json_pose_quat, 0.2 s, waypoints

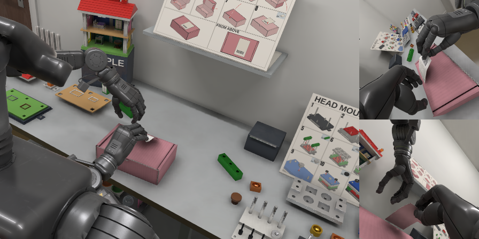R 504 -15 139, 92 -20 -33, 33 -1 94, 0, tips 15 42 124, 21 53 125, 4 54 125, -12 52 121, -28 51 110. L 575 61 131, 19 -1 -98, -2 100 -1, 36, tips 15 -22 124, 21 -72 125, 4 -73 125, -12 -73 121, -27 -75 109. Base. Camera -232 -383 793, 78 25 -58, 39 -91 13
{"right": {"position": [0.504, -0.015, 0.139], "rotation": [0.462, 0.617, 0.532, 0.350], "gripper": 0.000, "thumb": [0.015, 0.042, 0.124], "index": [0.021, 0.053, 0.125], "middle": [0.004, 0.054, 0.125], "ring": [-0.012, 0.052, 0.121], "little": [-0.028, 0.051, 0.110]}, "left": {"position": [0.575, 0.061, 0.131], "rotation": [0.098, -0.012, 0.995, -0.004], "gripper": 0.036, "thumb": [0.015, -0.022, 0.124], "index": [0.021, -0.072, 0.125], "middle": [0.004, -0.073, 0.125], "ring": [-0.012, -0.073, 0.121], "little": [-0.027, -0.075, 0.109]}, "base": [0.000, 0.000, 0.000]}

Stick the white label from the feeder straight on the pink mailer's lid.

{"right": {"position": [0.494, -0.016, 0.114], "rotation": [0.460, 0.617, 0.532, 0.352], "thumb": [0.017, 0.055, 0.119], "index": [0.020, 0.042, 0.121], "middle": [0.004, 0.051, 0.123]}, "left": {"position": [0.578, -0.006, 0.116], "rotation": [0.098, -0.016, 0.995, -0.006], "gripper": 0.035, "thumb": [0.014, -0.022, 0.124], "index": [0.021, -0.071, 0.125], "middle": [0.004, -0.072, 0.125], "little": [-0.027, -0.075, 0.110]}, "base": [0.001, 0.000, 0.000]}
